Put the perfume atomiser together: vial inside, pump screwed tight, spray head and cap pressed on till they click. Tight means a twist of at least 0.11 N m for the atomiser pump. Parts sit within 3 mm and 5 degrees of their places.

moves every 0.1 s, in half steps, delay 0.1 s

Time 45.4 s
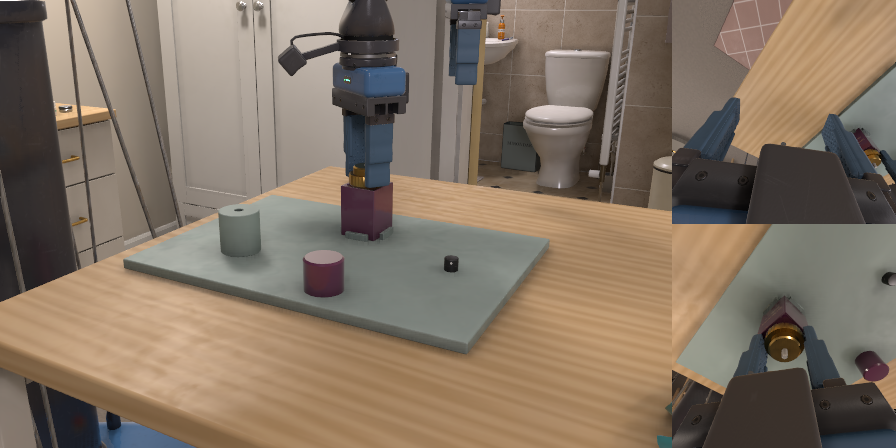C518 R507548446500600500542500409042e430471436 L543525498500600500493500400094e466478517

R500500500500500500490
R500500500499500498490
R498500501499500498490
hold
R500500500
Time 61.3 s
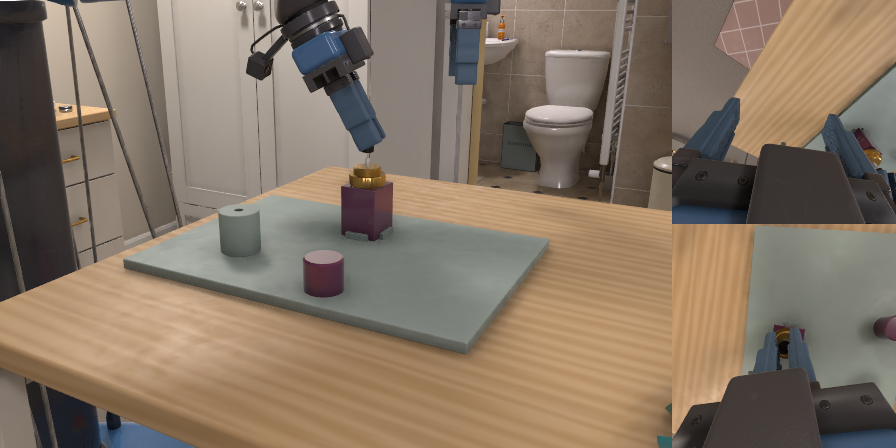C518 R509537445546588489476500403014e404480434 L543525498500600500493500400094e466478517

R498500501
hold
hold
R500502500
R500504500
R502506499
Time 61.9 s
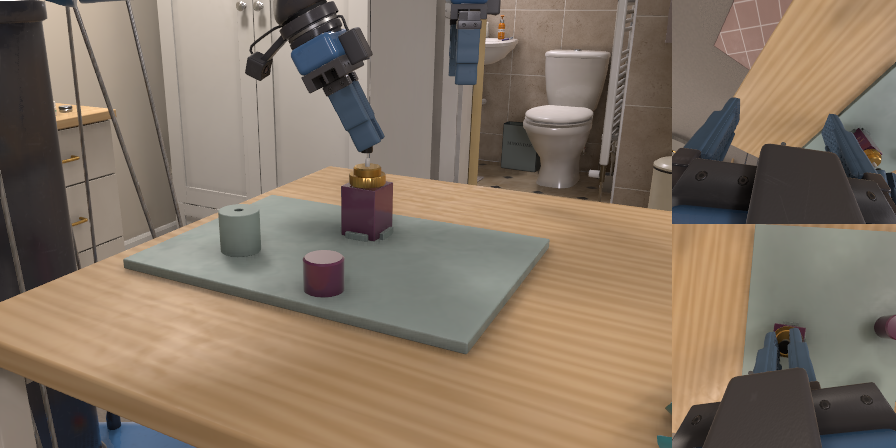C518 R508538445546588489476500403014e404480434 L543525498500600500493500400094e466478517

R500510500
R500512500
R500512500
R500514500
R500516500
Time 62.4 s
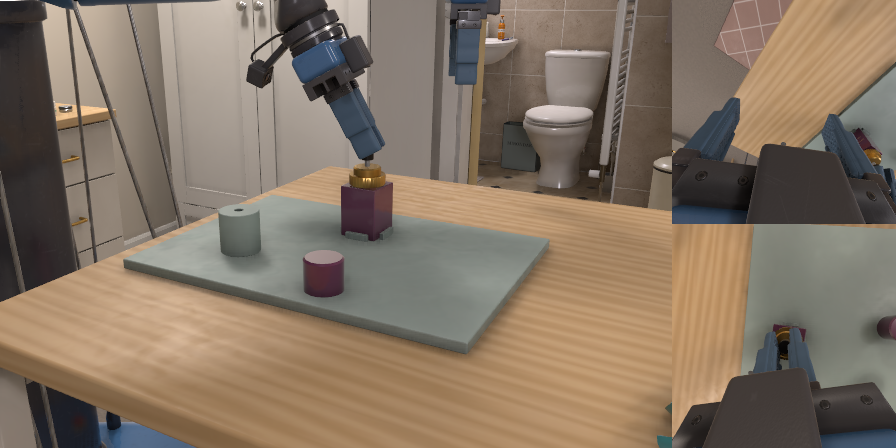C518 R509540445546588489476500403014e404480434 L543525498500600500493500400094e466478517

R500518500
R499518498
hold
hold
R498506501498500501513
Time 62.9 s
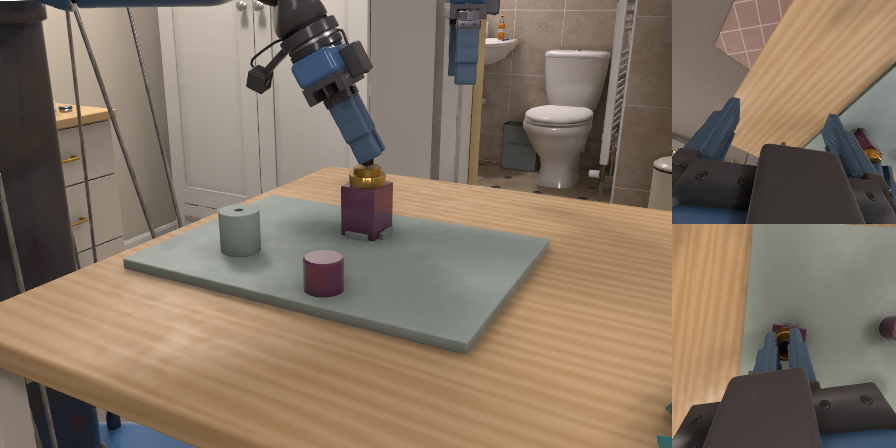C518 R509541445546588489476500403014e404480434 L543525498500600500493500400094e466478517

R498502501
hold
hold
hold
hold
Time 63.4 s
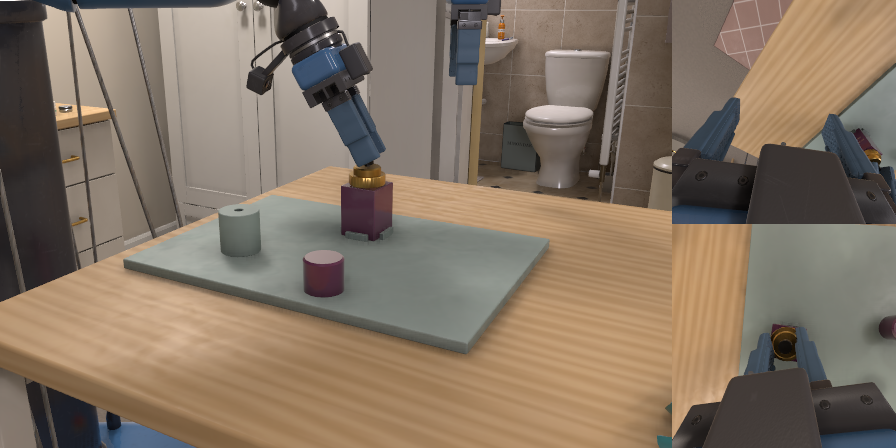C518 R509541445546588488476499403027e404480434 L543525498500600500493500400094e466478517

R499498498
hold
hold
hold
R500492500500500500534
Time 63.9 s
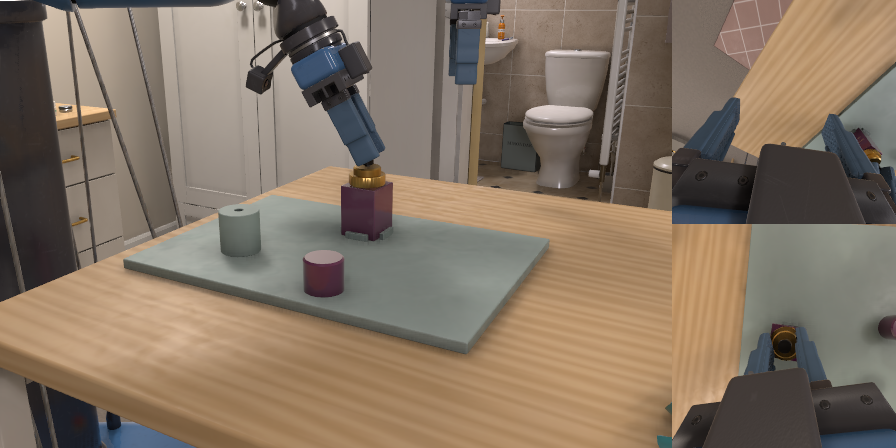C518 R508541445546588488476499403027e404480434 L543525498500600500493500400094e466478517

R500482500
R500476500
R498474497501500502500
R495480486501500504500
R493492476501500509500
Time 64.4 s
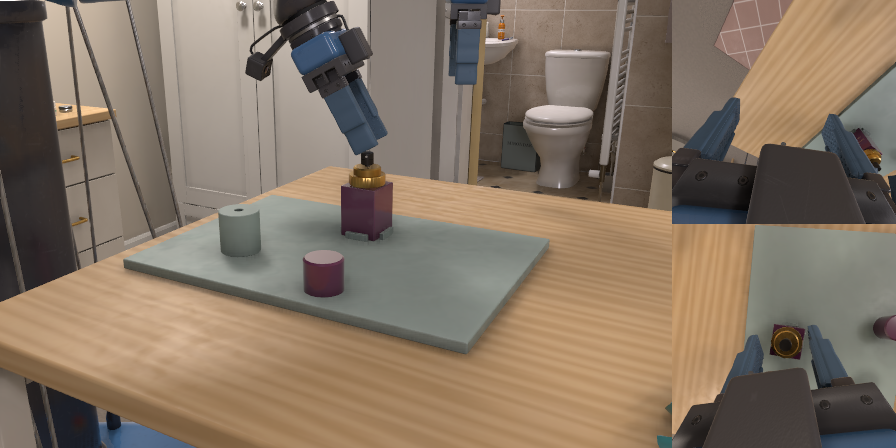C518 R508536444545589489476500403061e404480434 L543525498500600500493500400094e466478517

R487500460505500514500
R482504447505500518500
R477514433506500523500
R474522421506500525500
R471532413505500528500
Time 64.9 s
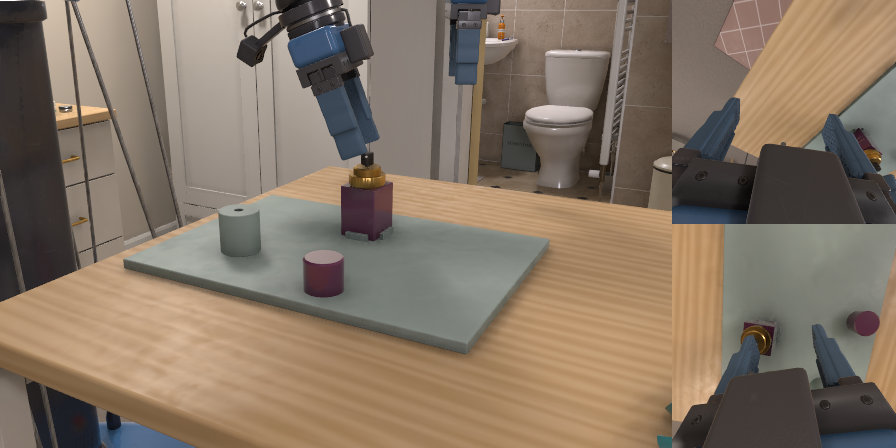C518 R504538430530595493476500403061e407479431 L543525498500600500493500400094e466478517

R471538413506500530500
R472540422507500527500
R476540431504502524500
R482536447504502519500
R485528462502500513500
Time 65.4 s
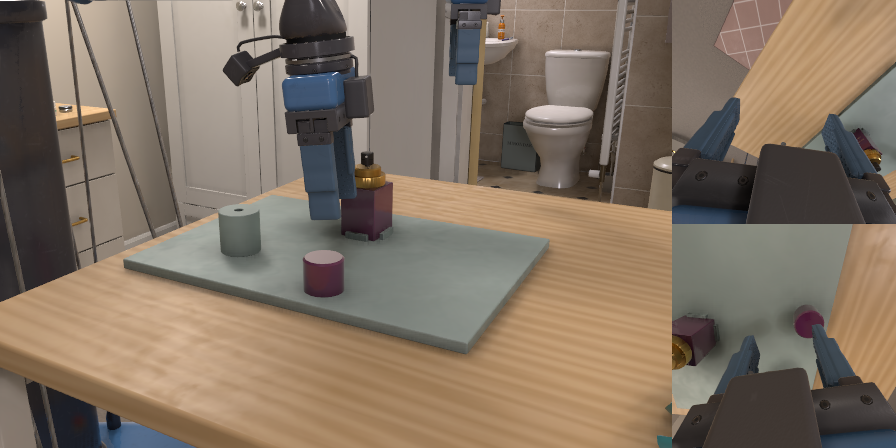C518 R497548409506600499476500403061e417476424 L543525498500600500493500400094e466478517

R490520475500500507500
R494512487501500504500
hold
R500500500
hold
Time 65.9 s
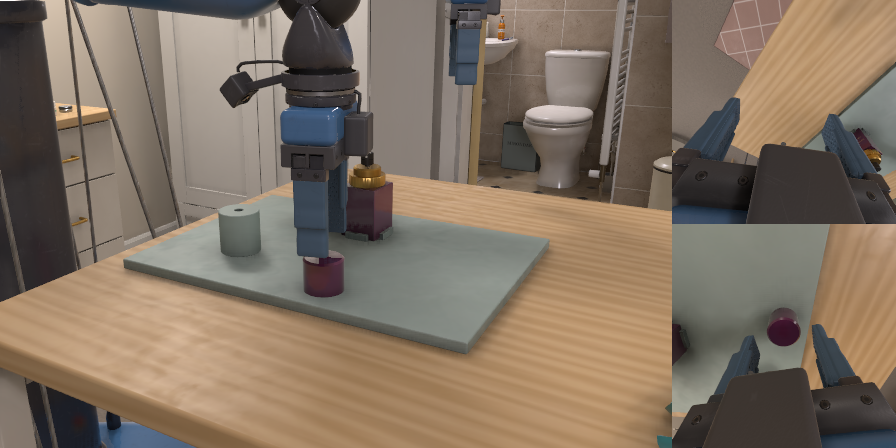C518 R495552404500600500476500403061e419475423 L543525498500600500493500400094e466478517

hold
R500504500
R500510500
R500518500
R500526500
R500530500
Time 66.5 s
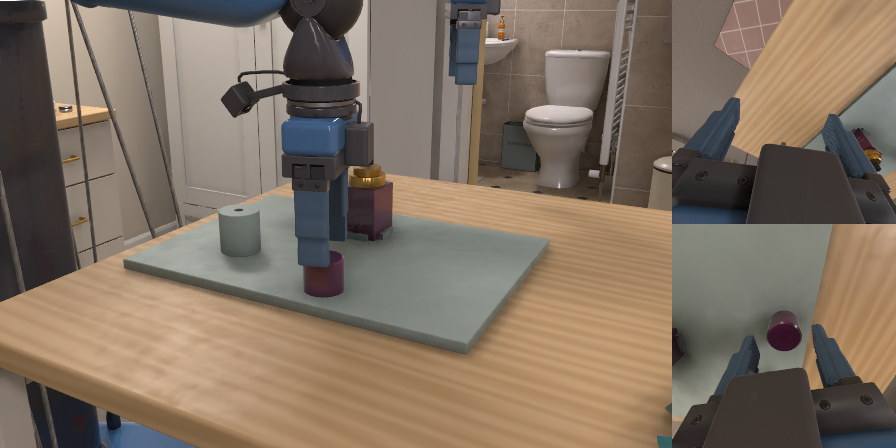C518 R495556404500600500476500403061e420475422 L543525498500600500493500400094e466478517

R498528501
R498520501
R500512500
hold
hold
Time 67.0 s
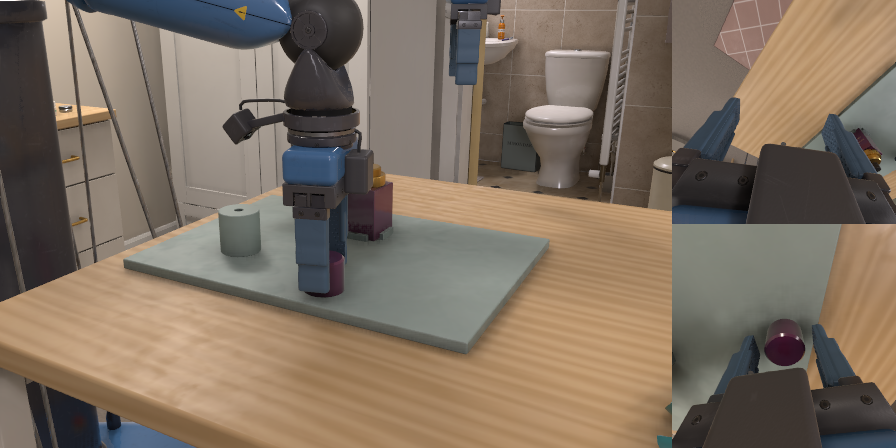C518 R495561404500600500476500403061e422474422 L543525498500600500493500400094e466478517

R500500500500500500460
R500502500500500500460
R500500500500500500460
hold
R500500500500500500460
R500500500500500500490
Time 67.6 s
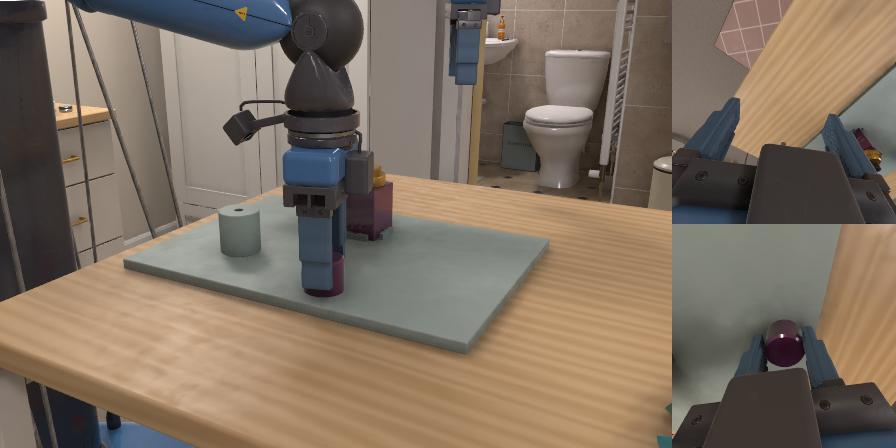C518 R495561404500600500476500403040e422474422 L543525498500600500493500400094e466478517

R500500500500500500490
R500500500500500500490
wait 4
R498492501
R501480504
R504462512
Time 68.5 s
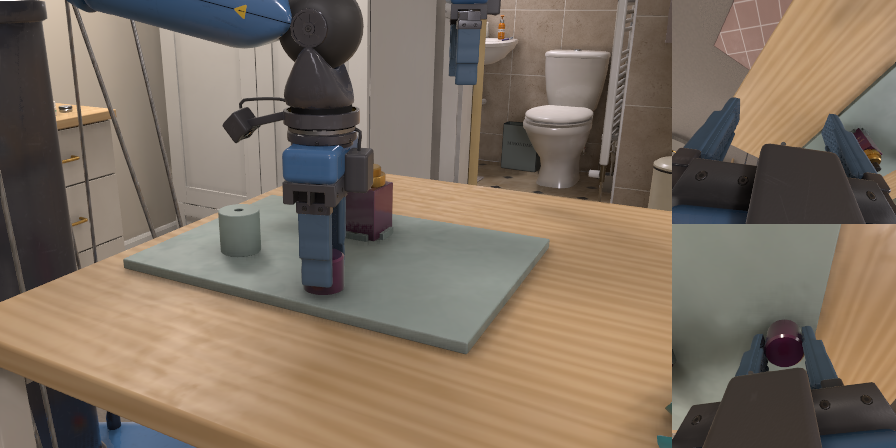C518 R495560405500600500476500403040e421475422 L543525498500600500493500400094e466478517

R507446524
R510434539
R514428551
R519430565
R524438576
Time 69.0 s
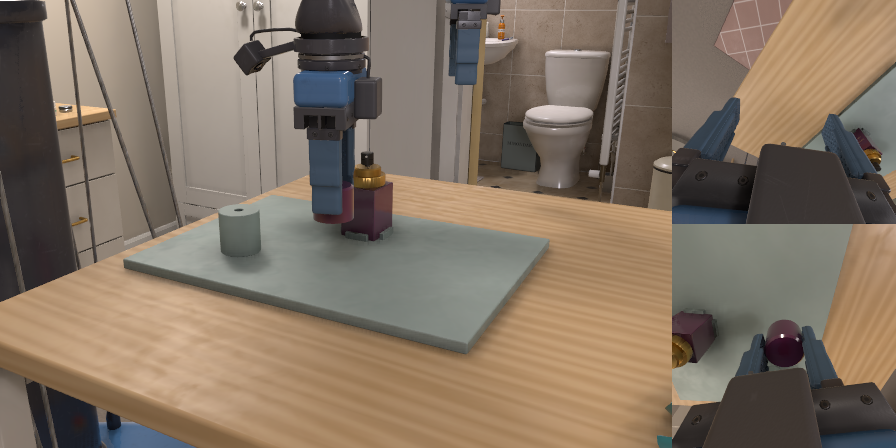C518 R498542416500600500476500403040e419476426 L543525498500600500493500400094e466478517

R526452582
R527468584
R524484579
R521494571
R519498558
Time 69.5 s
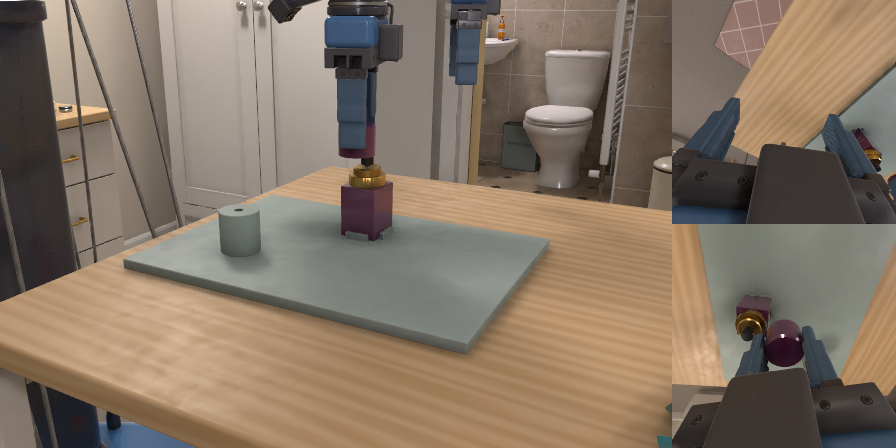C518 R505534438500600499476499403040e425473433 L543525498500600500493500400094e466478517

R514500544
R508500529
R504500517
R503498508
hold
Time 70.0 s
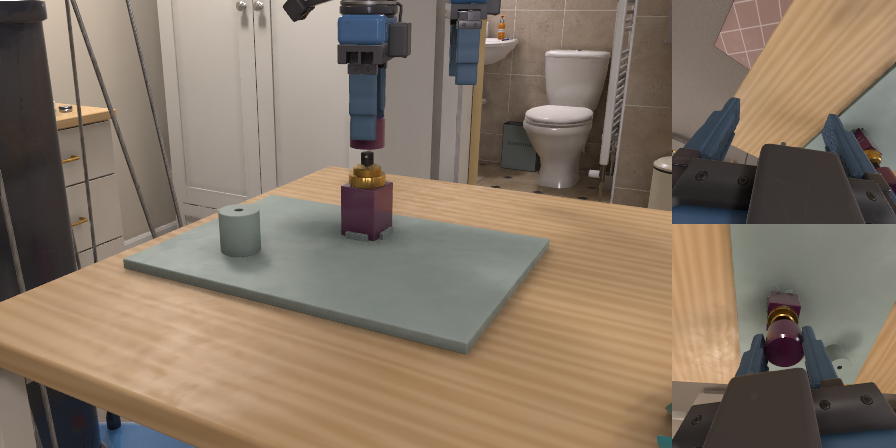C518 R507534445500600500476500403040e428472436 L543525498500600500493500400094e466478517

hold
R500506500
R500512500
R500518500
R498524501
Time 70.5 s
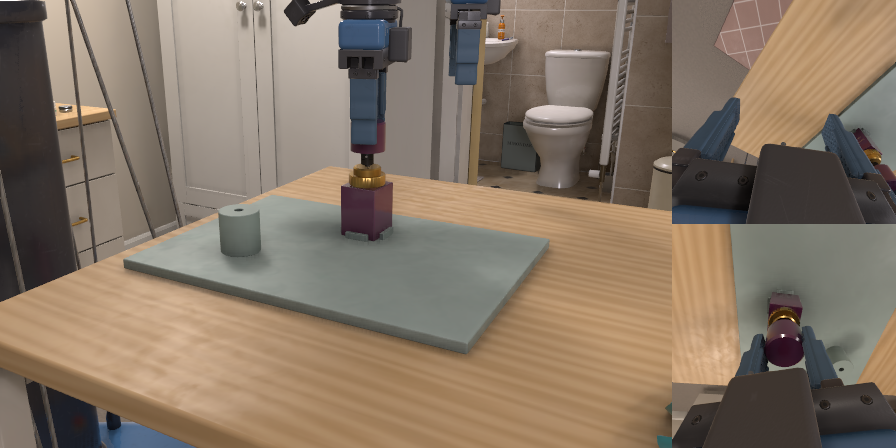C518 R507537445500600500476500403040e428472436 L543525498500600500493500400094e466478517

R498526501
R499520498
R500516500
R500514500
R500512500
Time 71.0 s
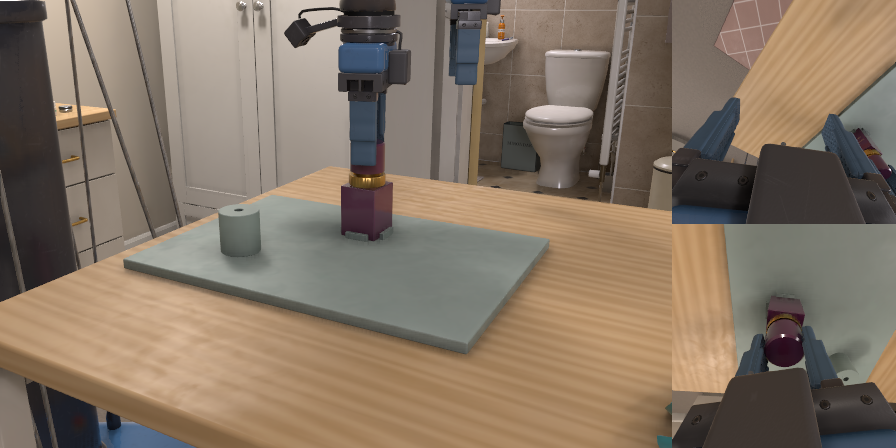C518 R507543445500600500476500403040e429471436 L543525498500600500493500400094e466478517

R500510500
R499512498
R499514498
R500512500
hold
hold
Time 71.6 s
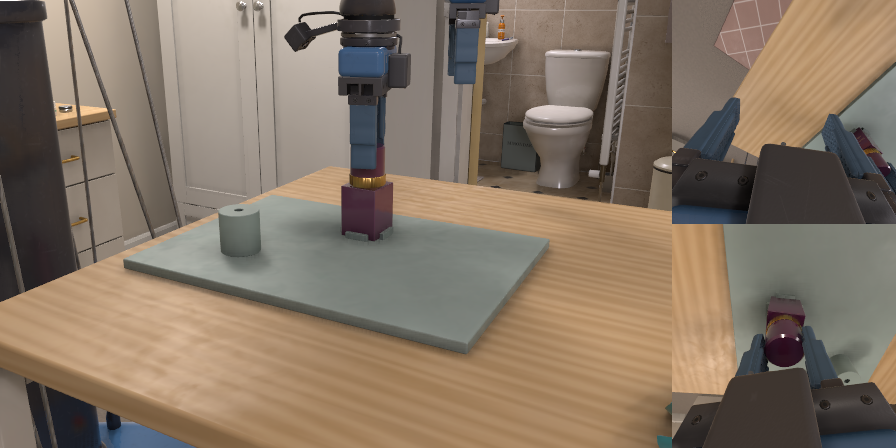C518 R507543445500600500476500403040e429471436 L543525498500600500493500400094e466478517

R500508500500500500513
R500504500
hold
R500502500
hold
R497498500
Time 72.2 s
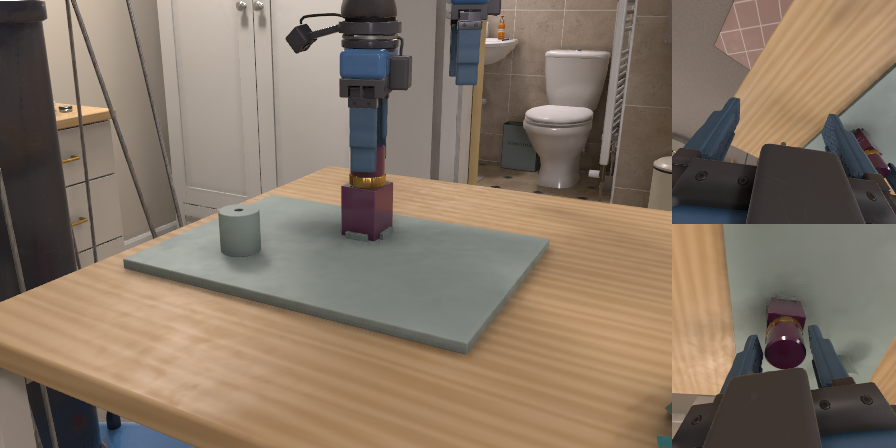C518 R508543445500600500476500403053e429471436 L543525498500600500493500400094e466478517

hold
hold
hold
hold
R500492500500500500527
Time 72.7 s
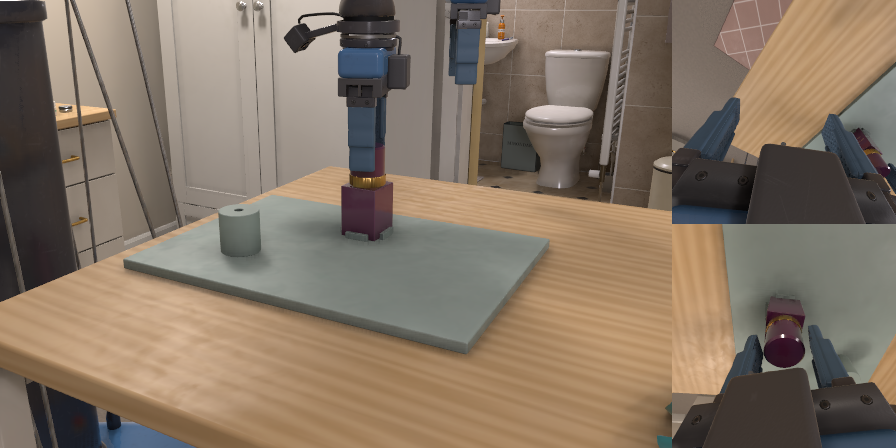C518 R507543445500600500476500403053e429471436 L543525498500600500493500400094e466478517

R500480500
R497462500
R493448500
R483442500
R472444498
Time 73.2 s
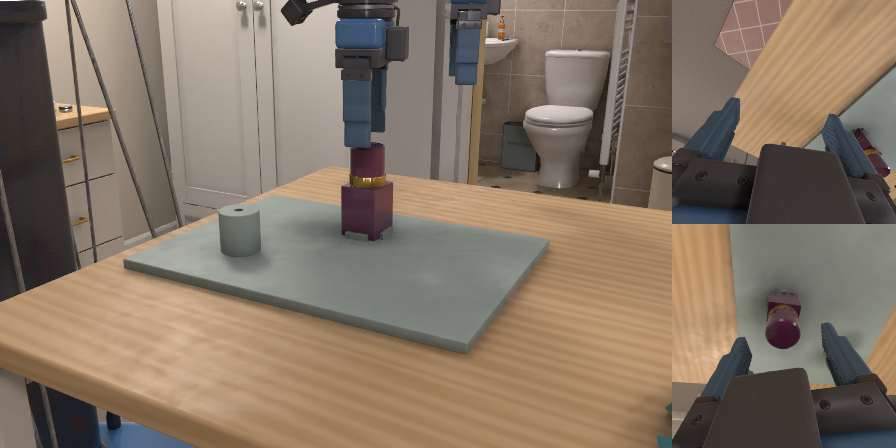C518 R505532445500600500476500403080e426473435 L543525498500600500493500400094e466478517

R462458495
R459474494
R458488495
R461496496
R471500496
